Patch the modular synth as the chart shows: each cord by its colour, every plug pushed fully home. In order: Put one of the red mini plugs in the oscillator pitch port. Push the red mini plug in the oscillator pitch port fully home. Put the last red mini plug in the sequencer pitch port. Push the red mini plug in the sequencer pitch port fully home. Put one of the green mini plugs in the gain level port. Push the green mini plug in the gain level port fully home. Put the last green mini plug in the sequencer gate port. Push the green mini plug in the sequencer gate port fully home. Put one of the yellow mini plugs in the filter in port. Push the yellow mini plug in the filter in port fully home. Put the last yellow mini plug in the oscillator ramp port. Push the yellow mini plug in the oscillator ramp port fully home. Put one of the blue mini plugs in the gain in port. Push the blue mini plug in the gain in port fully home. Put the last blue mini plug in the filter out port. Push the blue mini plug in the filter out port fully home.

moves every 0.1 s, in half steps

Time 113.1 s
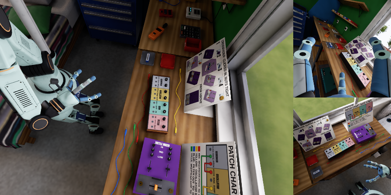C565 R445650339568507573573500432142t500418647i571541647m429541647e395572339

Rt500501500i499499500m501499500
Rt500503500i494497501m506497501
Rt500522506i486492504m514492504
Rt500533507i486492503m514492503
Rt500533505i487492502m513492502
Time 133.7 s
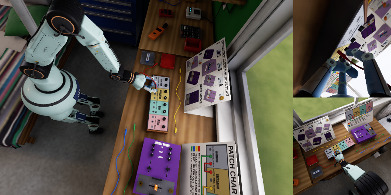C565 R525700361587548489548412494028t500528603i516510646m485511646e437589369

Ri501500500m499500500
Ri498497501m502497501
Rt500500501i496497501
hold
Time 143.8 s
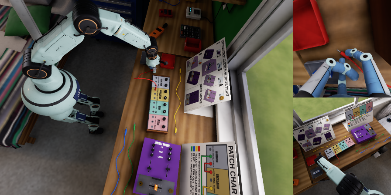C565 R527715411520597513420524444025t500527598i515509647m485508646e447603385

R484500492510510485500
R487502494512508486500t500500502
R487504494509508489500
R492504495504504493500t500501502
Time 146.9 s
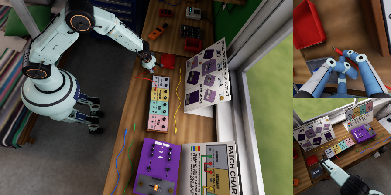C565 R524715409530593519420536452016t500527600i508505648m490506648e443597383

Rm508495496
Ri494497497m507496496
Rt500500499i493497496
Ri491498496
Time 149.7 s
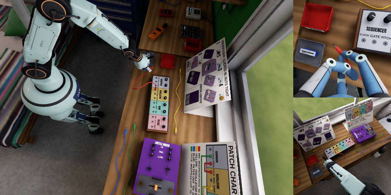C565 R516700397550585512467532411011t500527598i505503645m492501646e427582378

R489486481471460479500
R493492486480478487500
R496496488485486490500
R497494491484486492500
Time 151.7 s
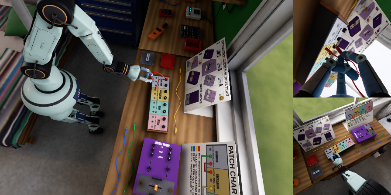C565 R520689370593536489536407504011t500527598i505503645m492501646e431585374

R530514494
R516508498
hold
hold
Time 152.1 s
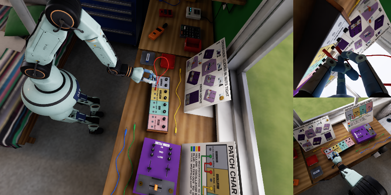C565 R525690369593535489536407507012t500528598i505503645m492501646e435588374

hold
hold
hold
hold
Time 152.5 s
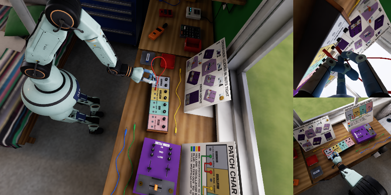C565 R524690369593535489536407507012t500528598i505503645m492501646e435588374

hold
hold
hold
hold
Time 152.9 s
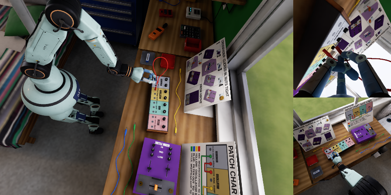C565 R524690369593535489536407507012t500528598i505503645m492501646e434587374

hold
R500504500488494507500
R500508500478490512500
R501508498478490512500
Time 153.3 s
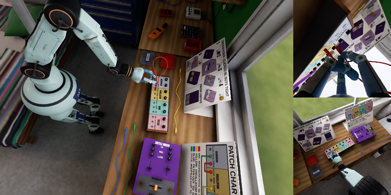C565 R524692369591539489540410518012t500528598i505503645m492501646e434587373

R501508498485494509500
R500508500492496504500
R500508500
R500508500
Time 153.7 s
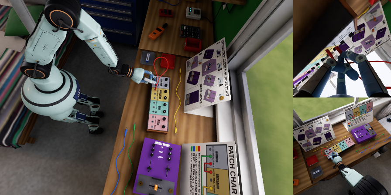C565 R524693369591541490542413524011t500527598i505503645m492501646e434587373

R500508500
R500506500
R500508500
hold
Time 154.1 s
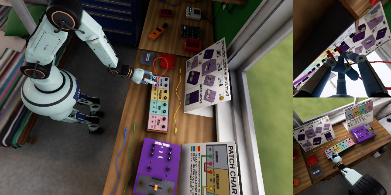C565 R524695369591541489542412524012t500528598i504504645m491502646e435588373

hold
Ri499496498
Rt500500501i499494497
Ri498493497
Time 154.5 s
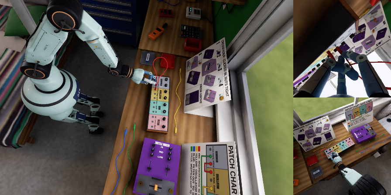C565 R524695369591541490542412524012t500528599i506503645m492502646e436588373

Rt500500502i496492496
Rt500500501i494493495
Rt500499498i493494495
hold
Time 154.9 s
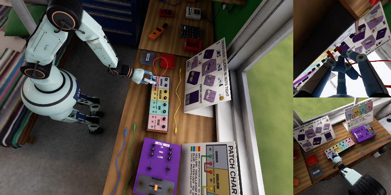C565 R524695369591541490542412524012t500527599i507501645m493502646e436588373

hold
hold
hold
Rt500500501i504502500m496502500
hold
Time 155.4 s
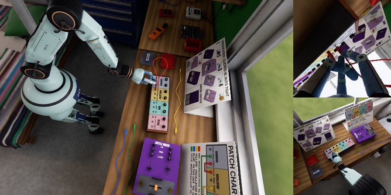C565 R524695369591541490542412524013t500527598i508502644m491502646e436588373

Rt500501502
Rt500501502i504502500m496502500
Rt500501501i504504501m497503500
Rt500499498i504505501m496504500
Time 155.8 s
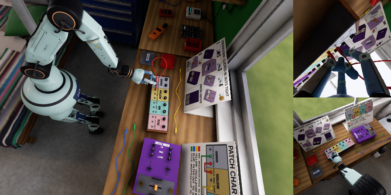C565 R525695369591541489542413524020t500528600i512504645m488505646e436588373

Rt500499499m497504501
Rt500499499i502502501
Rt500500499
Rt500500499
hold
Rt500500501
R500500500502502501500t500502505
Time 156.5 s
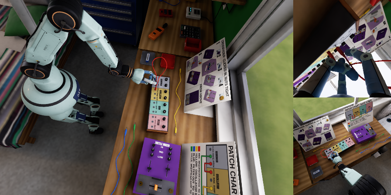C565 R525695369591541490542413524025t500527598i515508646m485508647e436588373

R500500500512506503500
R500500500523512505500t500501503
R500502500527514506500
R502502501527514506500
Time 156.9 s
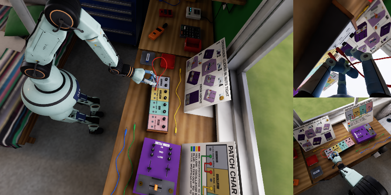C565 R524695369589545489546412511026t500529602i515508646m485508647e434587373

R506502499521512504500
R508502498515508503500
R506502499
R503500499
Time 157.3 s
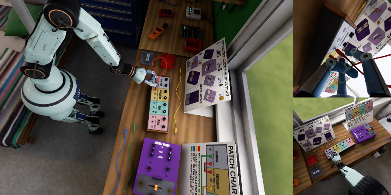C565 R526696369587549489548413494026t500528602i515508646m485508647e434587373

hold
hold
hold
hold
hold
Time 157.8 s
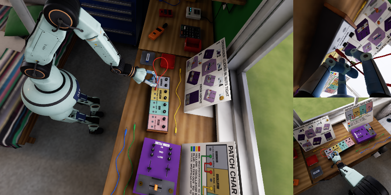C565 R526696369587549489548413494026t500528602i515508646m485508647e434587373

Ri490495499m508496500
Rm510495499
hold
Ri493496498m508495497
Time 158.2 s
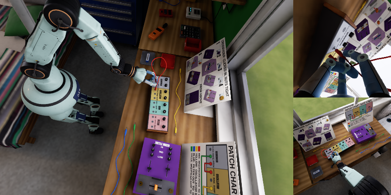C565 R526696369587549489548413494018t500528602i510505647m490506648e434587373

Ri489495496m512493494
Ri486493494m516492492
R500502500i483493492m518492490
Rt500500498i481493489m519492488
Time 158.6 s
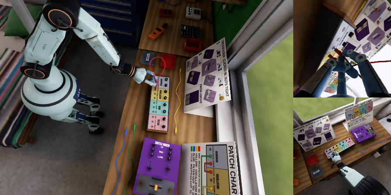C565 R526695369587548489548412494015t500528602i509503648m491503647e434587373

Rt500500499i479494488m521493487
hold
hold
hold
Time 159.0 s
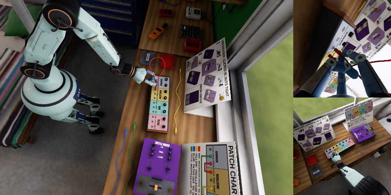C565 R526695369587548489548412494014t500528601i508503647m492503647e434587373

R498510499
R499514497
R499518497
R498520499
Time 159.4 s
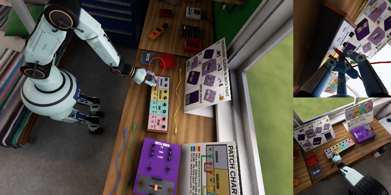C565 R526696369587548489547412494015t500528601i508505648m492504647e435587373

R497522501i495498496m505499497
R497524501501500503500t500500499i494495494m508496495
Ri493492493m511493492
R500512500i489486490m514487489
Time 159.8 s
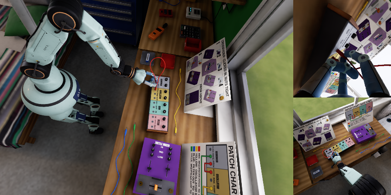C565 R526698369587548489547412494020t500528600i510509647m491509647e436589373

Rt500500501i486482488m514483488
Rt500500502i487483490m512482490
hold
Ri508507500m492507499
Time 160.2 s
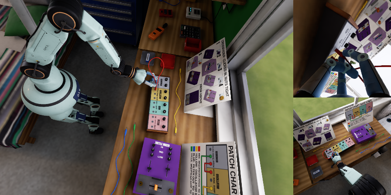C565 R526698369587547489547412494016t500528602i511504646m491503646e436589373

Ri507509499m494510499
Ri507509499m495512499
Rt500500499i505505500m493511499
R500500500i500499501m492508501
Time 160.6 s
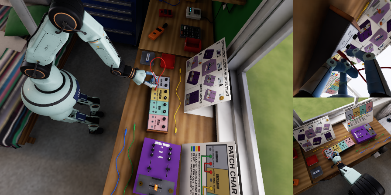C565 R525700369587549489548413494030t500528602i518512645m486514644e436589373

Rt500500499i498496501m497499502
Rm501493503
Rm504486501
Rt500500501i499499500m503484501
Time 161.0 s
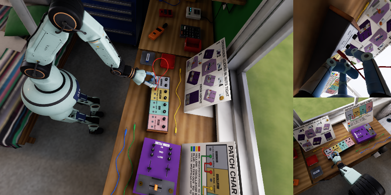C565 R525700369587549489548413494027t500528601i516509646m485510646e436589373

Rm504486499
Rt500500501m501501500
Ri499500500m499507500
Rm498509500
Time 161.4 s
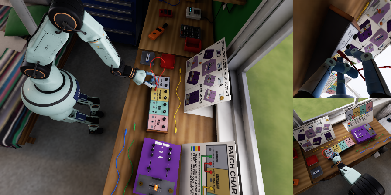C565 R526700369587549489548413494023t500528602i516509646m488501646e437589373

hold
R500494500
R502488501m498503501
Rt500500499
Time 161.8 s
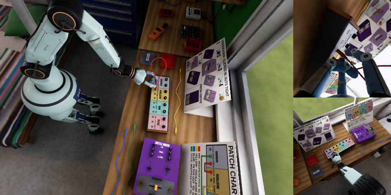C565 R526698369587549489548413494025t500528602i515509646m485508646e436588373

R500496500m499501501
hold
R500500500t500500501
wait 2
Ri493496501m507496500
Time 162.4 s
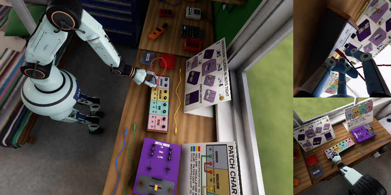C565 R526698369587549489548413494026t500529602i515509646m484509647e435588373

Ri490494499m510494498
hold
Ri492496498m507496498
Ri489494495m511494496
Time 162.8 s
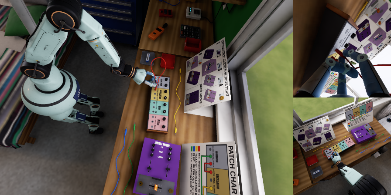C565 R526698369587549489548413494018t500529602i510505647m490506647e435588373

Ri485493493m515492494
Ri482491490m516492492
Rt500500499i480491488m519492489
Ri479492487m520493487
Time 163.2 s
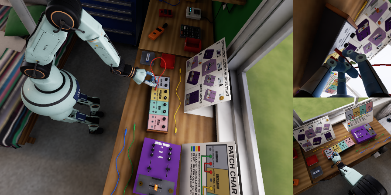C565 R526697369587548489548412494016t500528602i509503647m491503648e435588373

Ri479494487m521494487
hold
hold
R498510499
